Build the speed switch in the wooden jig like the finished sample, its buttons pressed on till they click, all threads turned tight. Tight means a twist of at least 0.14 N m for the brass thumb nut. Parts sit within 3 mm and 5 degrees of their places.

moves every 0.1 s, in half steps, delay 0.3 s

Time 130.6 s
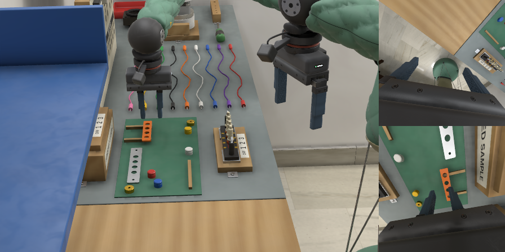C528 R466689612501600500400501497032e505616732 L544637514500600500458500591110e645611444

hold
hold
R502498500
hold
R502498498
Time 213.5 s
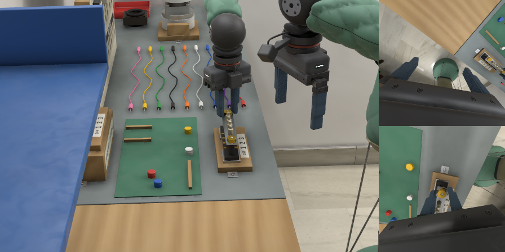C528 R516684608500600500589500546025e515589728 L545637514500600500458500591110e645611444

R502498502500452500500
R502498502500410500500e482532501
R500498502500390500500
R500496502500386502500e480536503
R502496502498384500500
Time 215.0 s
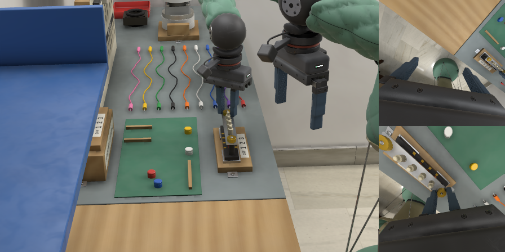C528 R516684608500600500405500531025e508608732 L544637514500600500458500591110e645611444

R502498502500386500500e490526498
R502498500500386500500
R502496500500384500500e488526495
R502496500500382500500e490522496
R502498502500382500500
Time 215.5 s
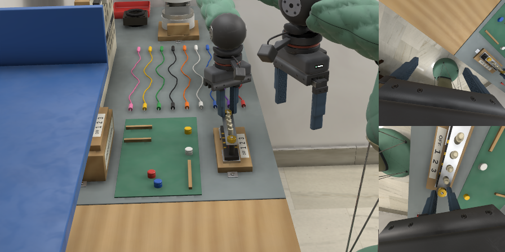C528 R516684608500600500425500434025e506614733 L544637514500600500458500591110e645611444

R502498502500384500500e490524496
R500498502500386500500
R502498500500384500500e490522492
R502500500500386500500
R502496500500386500500e492518494
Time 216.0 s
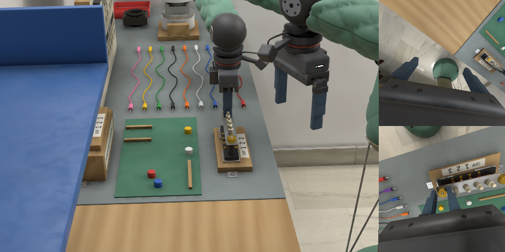C528 R516684608500600500523500403025e504620734 L544637514500600500458500591110e645610444

R502496502500392500488
R502496502500432500500
hold
hold
R502498502500508500500
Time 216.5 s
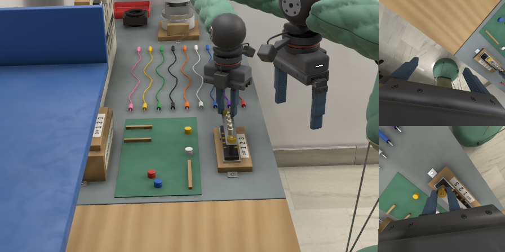C528 R516684608500600500594500466021e503624734 L544637514500600500458500591110e645611444

R500498502500544500500e500492494
R500498500500584500500
R502498500500608500500e500486492
R502498502500612500500
R502498502500608500500e502484494
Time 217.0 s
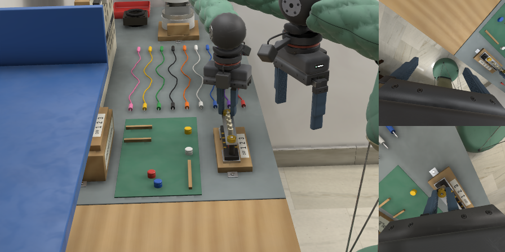C528 R516684608500600500587500451021e503623734 L544637514500600500458500591110e645611444

R502498502500608500500
R502498502500610500500e502482492
R502498502500610500500
R502498502500612500500e502482492
R502498502500610500500
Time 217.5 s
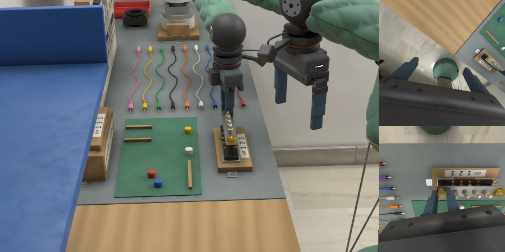C528 R516684608500600500506500400021e505618733 L544637514500600500458500591110e645611444

R502498502500610500500e502482492
R502498504500608500500
R502498504500610500500e504478490
R502498504502610500500
R502498504502612500500e503478488
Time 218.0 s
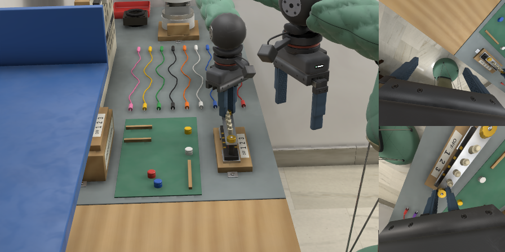C528 R516684608500600500418500442021e506613733 L544637514500600500458500591110e645611444

R502498502500610500500
R502498502500610500500e502482490
R502498502500608500500e505476488
R502498502500612500500
R502498502500612500500e505478488
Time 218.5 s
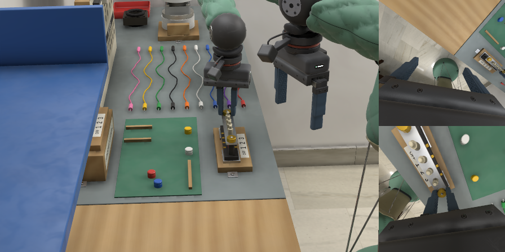C528 R516684608500600500407500537021e508607732 L544637514500600500458500591110e645611444

R502498502500608500500e507474488
R502498502500604500500
R502498502500566500500
hold
hold
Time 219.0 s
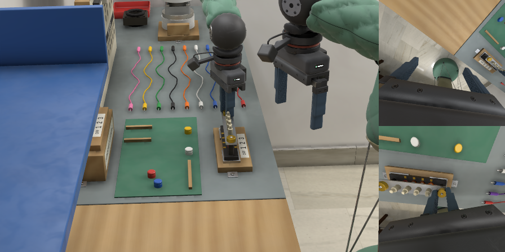C528 R516684608500600500481500598021e511600731 L544637514500600500458500591110e645611444

hold
R502498502500530500500e500490490
R502498502500554500500
R502498502500540500500
R502498502500516500500
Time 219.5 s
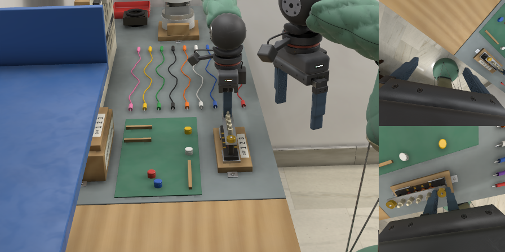C528 R516684608500600500503500600021e511598731 L544637514500600500458500591110e645611444

hold
hold
R500498502500500500510
R500498502500500500505
hold
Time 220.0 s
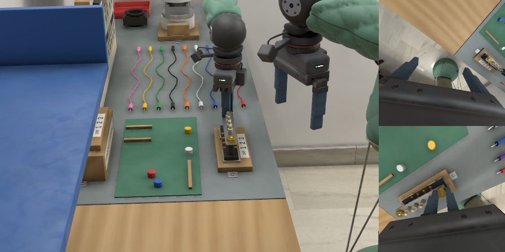C528 R516684608500600500526500596020e512597730 L544637514500600500458500591110e645611444

hold
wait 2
R502494502
R502486502
R502476500
R500456498500498500500
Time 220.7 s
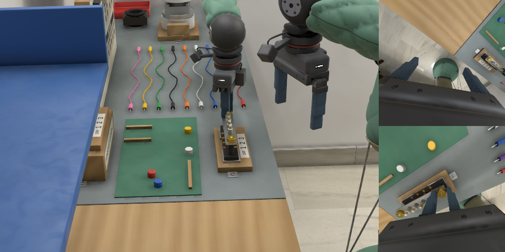C528 R516684608500600500527500596025e512597730 L544637514500600500458500591110e645611444

R494442492500490500500e504482490
R474458463500464500500e486490459
R451484432500436500500e463508426
R438504413500422500500e452524410
R438512413500420500504e454530410
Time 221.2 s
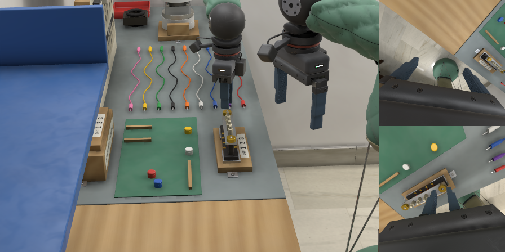C528 R515675607500600500521500598025e513593728 L545637514500600500458500591110e645611444

R440516417500420502500e456536410
R438518415498418502500e458540408
R438520415498418502500e460546408
R440522417498420500500e464548410
R438528417498420500500e468550408
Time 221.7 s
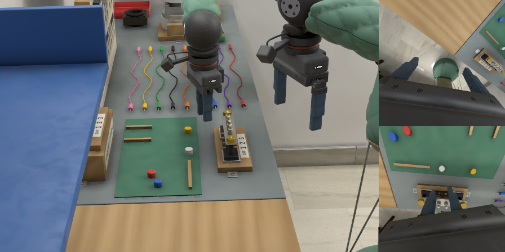C528 R498677584500600501452500588029e502600706 L544638514500600500458500591110e645611444

R438532419498420502500e472550409
R443536425498424502500
R453534438498434502500
R464534454498446502500
R475534469500460502500
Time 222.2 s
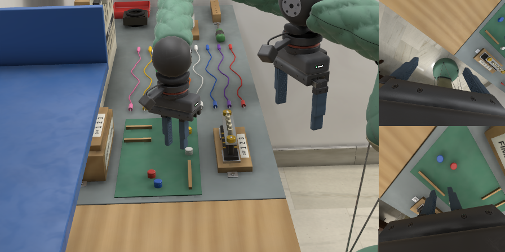C528 R482685562501600500406501533029e495611685 L544637514500600500458500591110e645611444

R487526485500478502500
R496516494
R500508500
hold
hold
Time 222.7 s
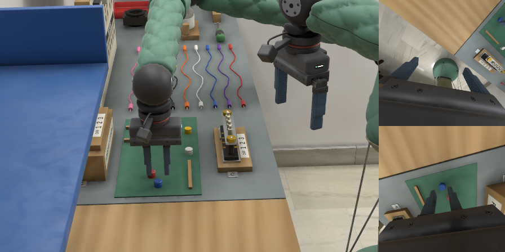C528 R474694552500600501400500497029e492618676 L544637514500600500458500591110e645610444

hold
R500502502
R500510502
R502518502
R502522504
R500518504
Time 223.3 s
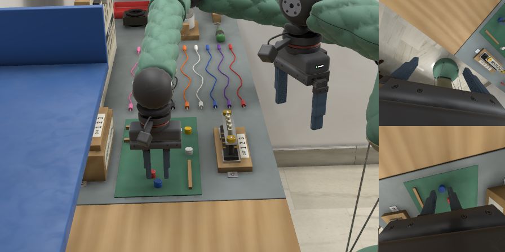C528 R474695552500600500400500497029e492619676 L545637514500600500458500591110e645611444

R500510502
R502502502
hold
R502498504500500500482
R500498502
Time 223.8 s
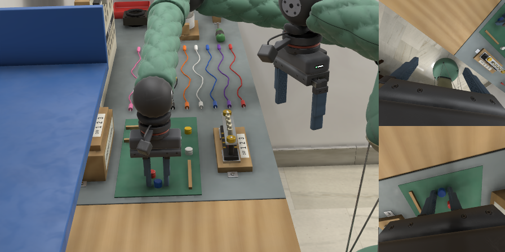C528 R474700552500600500400500497029e492621675 L544637514500600500458500591110e645611444

R500498502
hold
hold
hold
R504488504498500500504
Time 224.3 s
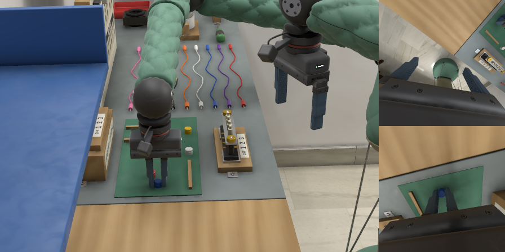C528 R474700552500600500400500497018e492622675 L545637514500600500458500591110e645611444

R508476510e502492500
R523466527500500500500
R540458548
R557456567
R565454577
R568456581
R570458583e515480573
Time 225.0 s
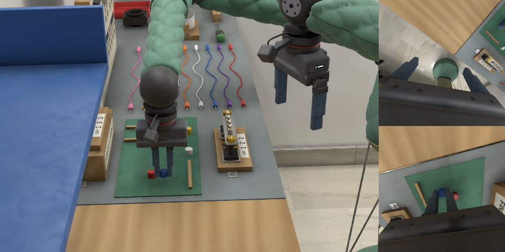C528 R480693559499600500400499497018e493616686 L545637514500600500458500591110e645610444

R570460581e517482571
R572460583e521482573
R568464579
R563468573
R553474562
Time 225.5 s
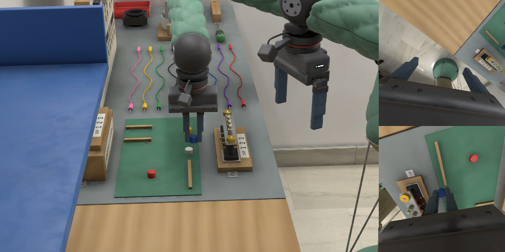C528 R499683580499600500400499497018e499609708 L545637514500600500458500591110e645611444

R548478556
R536484542
R529490531e509496522
R519496519e504500510
R509502512e498508504
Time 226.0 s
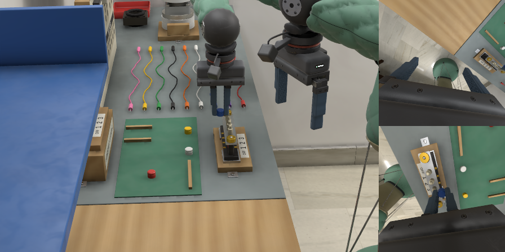C528 R513676597500600500400500497018e504608723 L544637514500600500458500591110e645611444

R504506506e494510498
R502508502e494508494
R502510500e494508492
R502510502
R502508502
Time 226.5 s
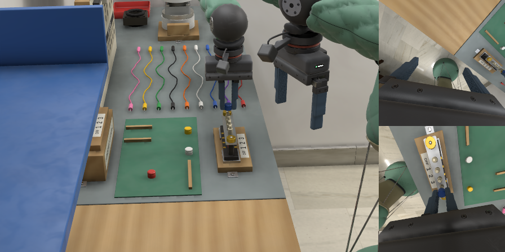C528 R516677600500600500400500497018e505608725 L544637514500600500458500591110e645611444

R502506502
R502504502
hold
hold
hold
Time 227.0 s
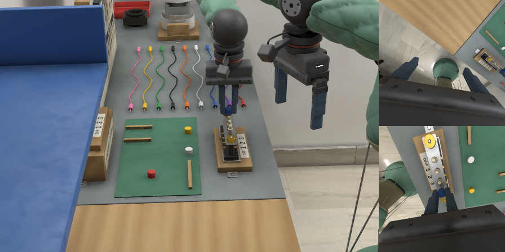C528 R516679600500600500400500497018e504609725 L544637514500600500458500591110e645611444

R502496500500500500510
R500496500500500500507
R500498502
hold
R502492502
R502482502
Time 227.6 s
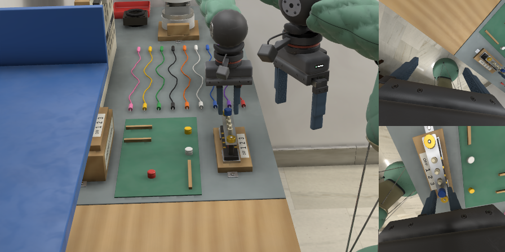C528 R516680600500600500400500497028e504609725 L544637514500600500458500591110e645611444

R498470504
R488460509
R467468521
R438494537500500500503e506518536
R422524549500500500505e504534540
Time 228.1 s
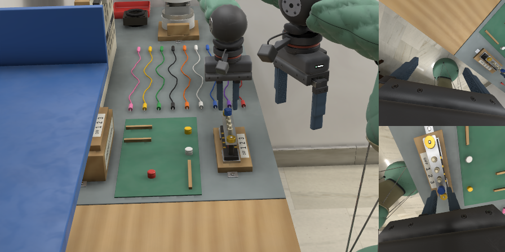C528 R515674601500600500400500497025e505608726 L544637514500600500458500591110e645611444

R420542548e502540540
R430554543
R446560534
R463560522
R479552513
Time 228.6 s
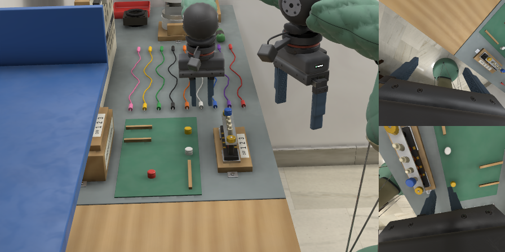C528 R497681611500600500400500497030e507615737 L544637514500600500458500591110e645611444

R492538506
R498526504
R500512502e494502492
hold
hold
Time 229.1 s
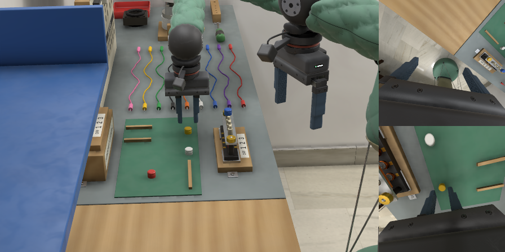C528 R491694615500600500400500497030e506622739 L544637514500600500458500591110e645611444

hold
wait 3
R502496498
hold
hold
hold
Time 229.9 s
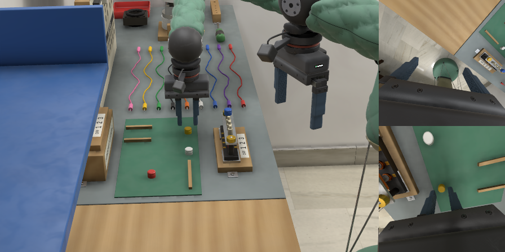C528 R491694615500600500400500497030e506622739 L544637514500600500458500591110e645611444

R502504500
R502512500
R502520500
R502522502
R502518502
R502510502
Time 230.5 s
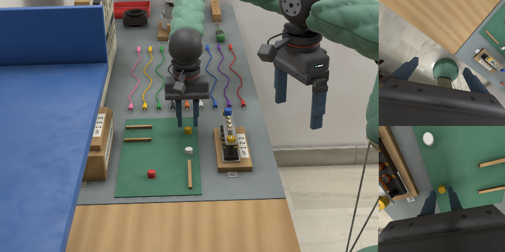C528 R491696615500600500400500497030e506623739 L544637514500600500458500591110e645611444

R502504500
hold
hold
R502496500500500500481
hold
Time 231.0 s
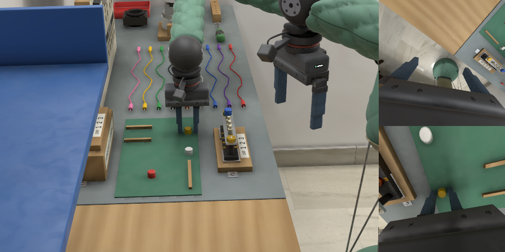C528 R491700615500600500400500497030e505624738 L544637514500600500458500591110e645611444

hold
R502498502
hold
hold
R502498500500500500504
hold
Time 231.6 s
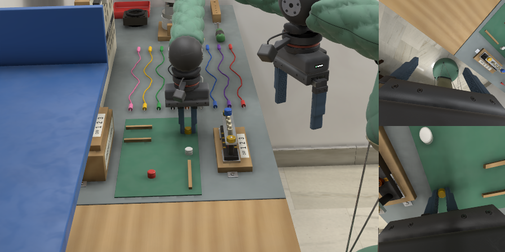C528 R491700615500600500400500497018e505624739 L544637514500600500458500591110e645611444

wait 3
R502488500
R502476500
R506454498
R512436493e502472490
R529424479e499464476
R544420466e496460466
R558428455e490460454
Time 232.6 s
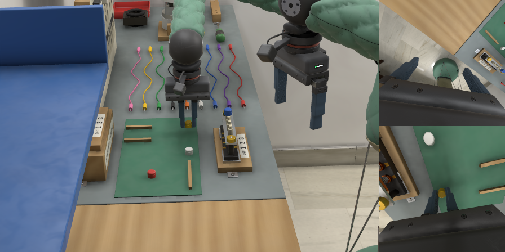C528 R492692614500600500400500497018e506621739 L544637514500600500458500591110e645611444

R564442449e488460447
R566460449
R560474455
R552484460
R543492468
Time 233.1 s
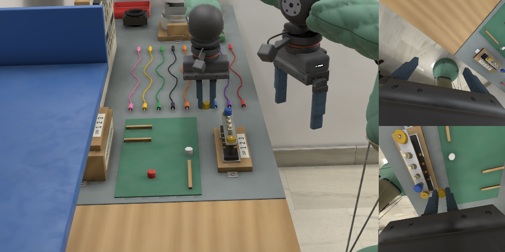C528 R506676602500600500400500497018e505609728 L544637514500600500458500591110e645611444

R531500477
R521506487
R510508494
R506510500e494506492
R502510502e496504494
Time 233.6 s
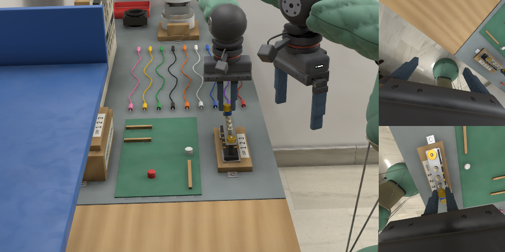C528 R516675594500600501400500497018e503606719 L544637514500600500458500591110e645611444

R502508502
R502508502
R500508502
R500508502
R502508502
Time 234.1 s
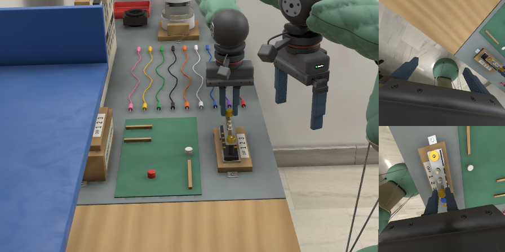C528 R517678594500600500400500497018e503607718 L545637514500600500458500591110e645611444

R502508502
hold
hold
hold
R502500502
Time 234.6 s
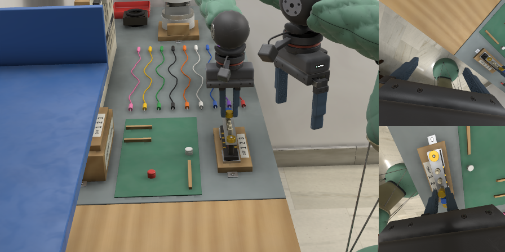C528 R516678594500600500400500497018e502607718 L545637514500600500458500591110e645611444

R502494502
R502488502
R502484502
hold
R502494502
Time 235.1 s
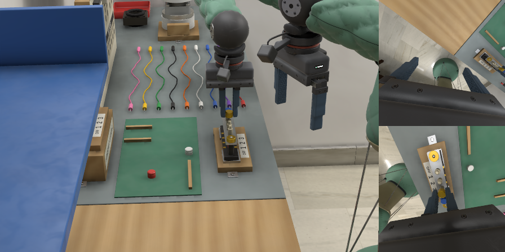C528 R516678594500600500400500497018e503607718 L544638514500600500458500591110e645611444

hold
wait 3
R502498504
hold
hold
hold
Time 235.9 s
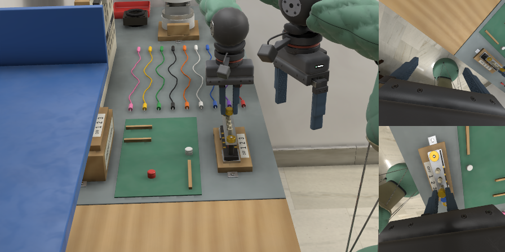C528 R516676594500600500400500497018e503607718 L544637514500600500458500591110e645611444

R500502502
R502506500
R502508500
R502508502
R502508502
R502506502
